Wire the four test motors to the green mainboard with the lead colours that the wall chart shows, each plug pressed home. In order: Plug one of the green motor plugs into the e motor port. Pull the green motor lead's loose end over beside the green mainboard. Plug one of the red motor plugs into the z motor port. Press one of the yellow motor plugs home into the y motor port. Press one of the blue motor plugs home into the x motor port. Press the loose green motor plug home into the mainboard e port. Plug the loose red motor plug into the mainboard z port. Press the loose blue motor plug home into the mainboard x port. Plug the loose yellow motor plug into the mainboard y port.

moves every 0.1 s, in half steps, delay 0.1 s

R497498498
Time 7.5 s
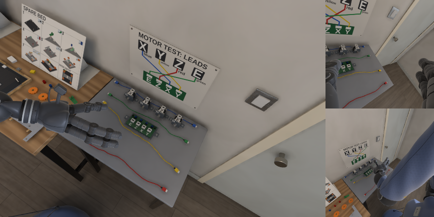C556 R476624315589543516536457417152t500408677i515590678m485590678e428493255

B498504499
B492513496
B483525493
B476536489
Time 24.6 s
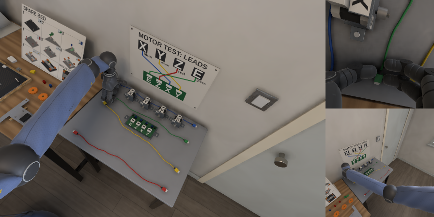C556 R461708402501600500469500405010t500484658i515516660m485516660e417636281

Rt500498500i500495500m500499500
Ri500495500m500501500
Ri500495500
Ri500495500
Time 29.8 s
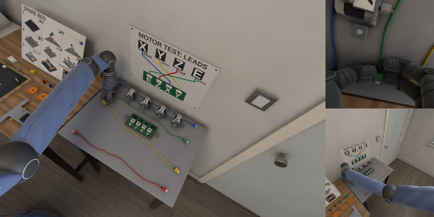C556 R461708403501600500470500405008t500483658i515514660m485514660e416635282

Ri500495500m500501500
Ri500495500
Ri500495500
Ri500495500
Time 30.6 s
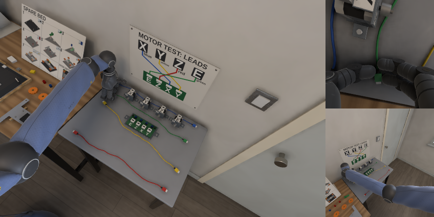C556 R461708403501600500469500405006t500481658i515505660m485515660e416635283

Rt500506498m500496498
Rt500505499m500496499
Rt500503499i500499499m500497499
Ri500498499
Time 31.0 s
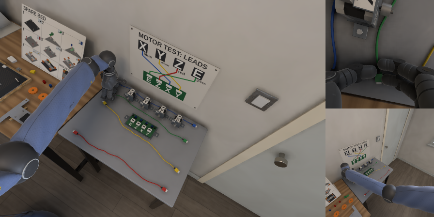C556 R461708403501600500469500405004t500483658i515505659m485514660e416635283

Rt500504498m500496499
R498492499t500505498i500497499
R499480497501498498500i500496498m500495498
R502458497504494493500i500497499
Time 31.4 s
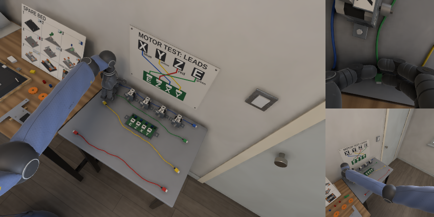C556 R461708403501600500470500405004t500483659i515505660m485514660e416635282

R507434493509486485500t500503498i500498499m500497499
R521416485513478475500
R538402476516472465500t500504498m500496499
R556402469519466460500i500497499
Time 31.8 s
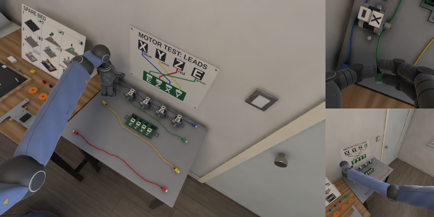C556 R466691401517598510485513402004t500483659i515505660m485514660e425643270

R570410463519464460500t500505498
R584422458519464460500m500495498
R594434454522464460500t500506497i500496498m500494498
R600446451522464460500e541542387
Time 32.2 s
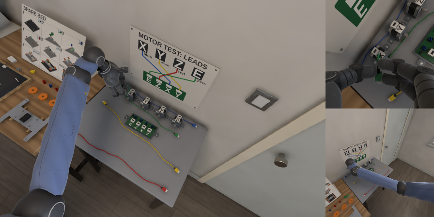C556 R483674393538587532517528405003t500484659i515505660m485514661e441651249

R606454450522464457500
R609464447522464457500i500496498
R612474447523464458500e489544388
R617484447523464458500e494536386
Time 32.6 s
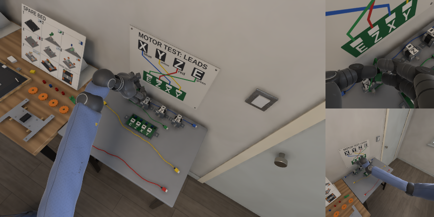C556 R503667385549570552545531416003t500483659i515504660m485514661e445657231

R618492448524464456500e517520388
R618500448524462456500e540504388
R618508448524462456500e561488392
R617520450523462458500e574476405
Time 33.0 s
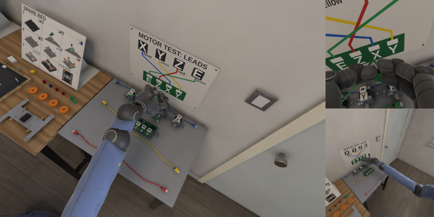C556 R531666375548541577576524440002t500483659i515503660m485514661e452661203

R611534456522464460500e564474434
R602542464520466463500e542478469
R577552474519470469500
R553552483515478476500
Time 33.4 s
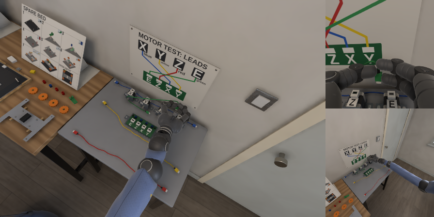C556 R549673369537521590591510460002t500483659i515502659m485514661e461657194

R531544491509488485500
R515528498505494491500
hold
hold
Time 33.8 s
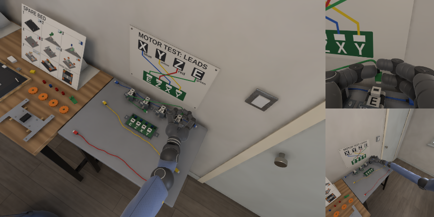C556 R556682367531511594595503468002t500483659i515502659m485514661e465654196

R497496498
hold
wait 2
R497498501
hold
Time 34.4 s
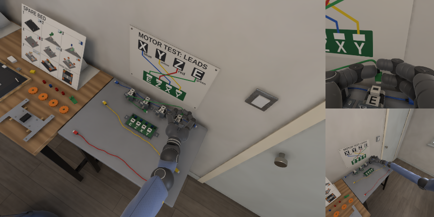C556 R556682367531512594595503468002t500483659i515502659m485514661e465654196

R497496501
hold
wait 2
R496500500500502500500
R495504501502506501500
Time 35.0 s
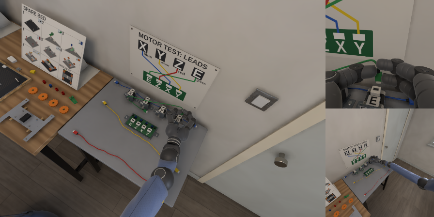C556 R556682368531512594595503468002t500483659i515502659m485514661e465654196

R493508500503510502500
R495508501502510501500
R495508501503510499500
R495506501504510500500
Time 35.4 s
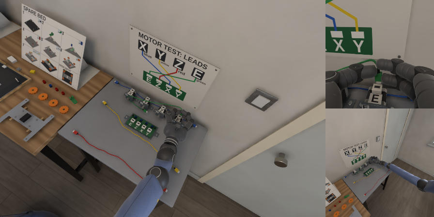C556 R555684368537511592593505463002t500483659i515502659m485514661e460657198

R493508500503508502500
R497504501502506501500
R497502501
R498500499
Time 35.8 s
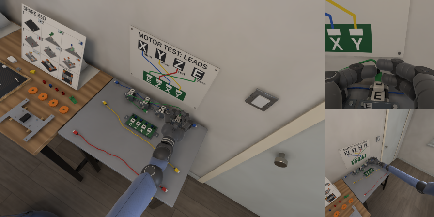C556 R554686368541509591591507459002t500483659i515502659m485514661e457659200

R498500499
R498502499
hold
R497502498
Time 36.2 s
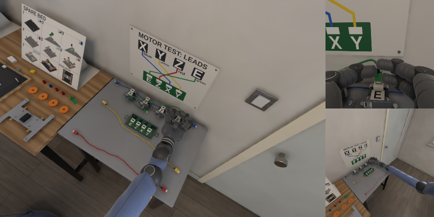C556 R555687369541509591591506458002t500483659i515502659m485514661e456659200

R498502499
R498502499
R497496498
hold
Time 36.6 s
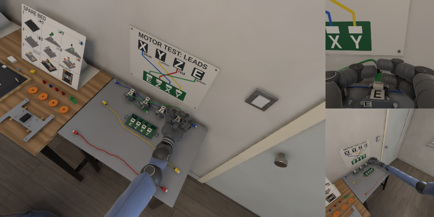C556 R555687369541509591591506458002t500483659i515503659m485514661e456659201

hold
hold
hold
R497496501
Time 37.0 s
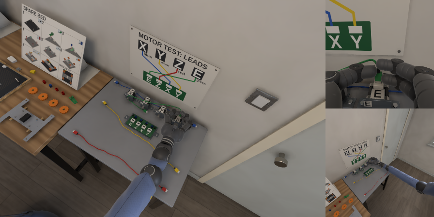C556 R555687368541509591591506458002t500484659i515502659m485514661e456659200

Rt500510495i500495497m500492496
Rt500515491i500491494m500487493
R497500498t500520487i500487491m500482490
R498504499t500520487
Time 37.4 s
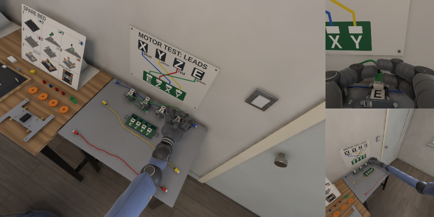C556 R555687368541509591591506458000t500485659i515501659m485514661e456659200

R497508501i500487492
R497512501t500520486
R497516501m500481490
R496520500
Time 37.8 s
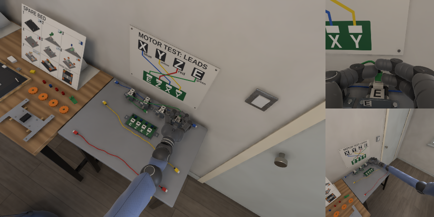C556 R555688368541509591591506458000t500485660i515501659m485514661e456659201

R496522500
R497522501
R497526501
R497530501
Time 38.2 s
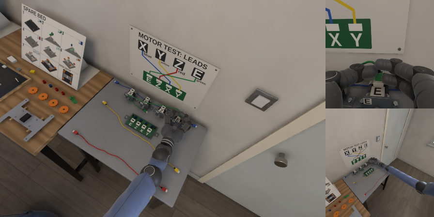C556 R554689368541508591591506458000t500485660i515500659m485514661e456659202

R497534501
hold
hold
R497518501
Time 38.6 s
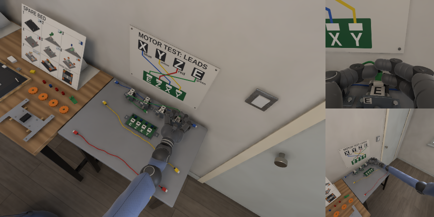C556 R554689368541508591591506458000t500485660i515500659m485514661e456659202

R497506501
R497502501t500515490i500495495m500487492
R497502501500500500500t500504496i500509499m500497496
Rt500496499i500518501m500504498
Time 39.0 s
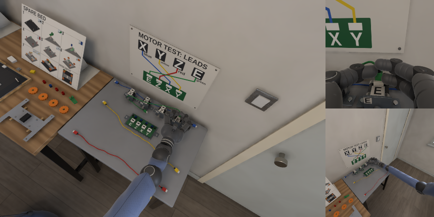C556 R554689368541510591591506458000t500485659i515501659m485514661e456659201

Rt500494500i500518502m500505499
Rt500494501m500505500
R497502498i500505501m500505501
Rt500499500i500501500m500505501
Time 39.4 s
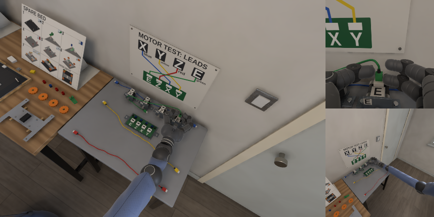C556 R555689369541509591591506458017t500479659i515520660m485517659e456659202

Rt500501500i500499500m500505502
Rm500502501
Rm500499501
Rm500498500
hold
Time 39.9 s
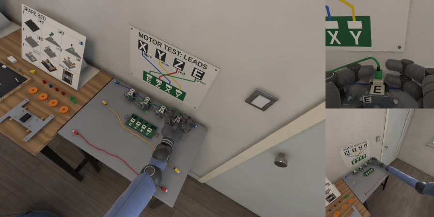C556 R555690369541509591591506458018t500479659i515519660m485520660e456659201

hold
hold
R489492484
R479488466499500502500
R464476452496506514500e474516447
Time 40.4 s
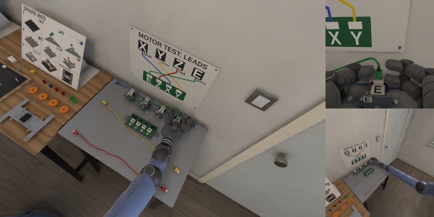C556 R554690368541509591591506458017t500480659i515519660m485519660e455660200

R449464453493516531500t500496500i500504500m500504500e456524450
R435456472487524544500t500493500i500507500m500506500e440528482
R426456499485528552500i500506500e435526526
R425460522482530557500e439520568
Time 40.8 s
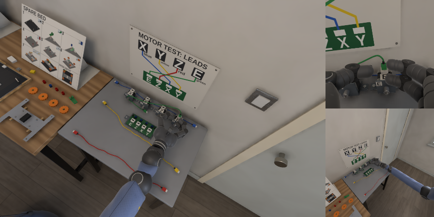C556 R544684359546523586584521449024t500476659i515522660m485522660e446665190

R425472539478534559500e446512600
R426478549476536558500e453500626
R422482555473540559500e466486643
R420486559471544559500e490470646
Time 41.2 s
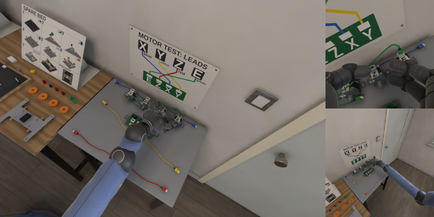C556 R530679365548554569556541428030t500473659i515526660m485525660e434667207

R419492560469546558500e517454644
R421498560471548555500e535440638
R425504562470552552500e538430641
R429510560470552552500e527424643
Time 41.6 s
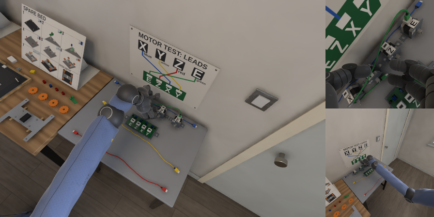C556 R513680376537583541512539409030t500473659i515526660m485525660e434660235

R432516557473552552500e510418644
R443520547477550545500e500418631
R451524538483542536500e493426611
R468526522487530525500
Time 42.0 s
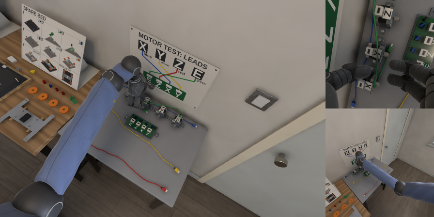C556 R498685387512599512463516409030t500473659i515526660m485525660e435642267

R481524512492516514500
R490518505497508505500
R495506501499502502500
hold
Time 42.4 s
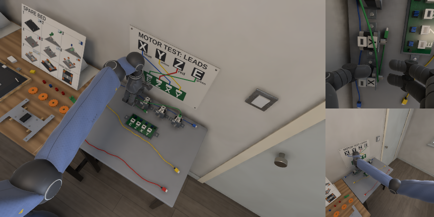C556 R495690390503600506452507413030t500473659i515526660m485525660e434638272

hold
R498498499
hold
hold
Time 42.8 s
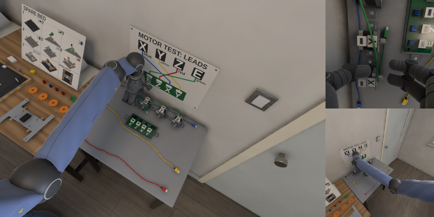C556 R495691390503600506452507413030t500473659i515526660m485525660e434638272

R499496497
hold
R499496497
hold
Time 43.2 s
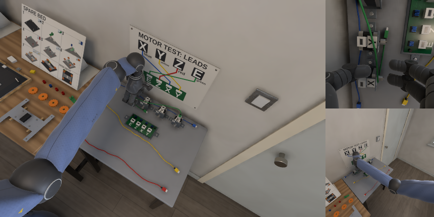C556 R495691389503600506452507413030t500473659i515526660m485525660e434638272

hold
R497510498t500501500i500499500m500499500
R497524498497502501500
R497532498
R498530499497500501500
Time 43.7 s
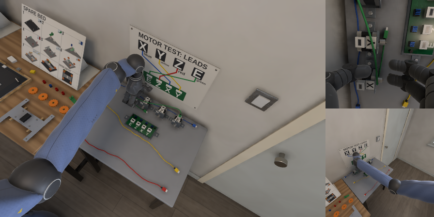C556 R495694389503600505451506413029t500473659i515525660m485525660e433638273

R497532498
R497530498499500502500t500504500i500496500m500497500
R493528496t500504499i500497499m500497499
R493524496t500502500i500497500m500497500
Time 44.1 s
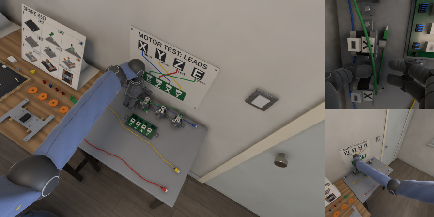C556 R495702389501600503451504413025t500476659i515523660m485523660e431637275

R496520495t500503498i500497499m500496499
R499514495t500508496i500493497m500493497
R499508497t500501500i500499500m500499500
R497504498t500498502i500502501m500503501
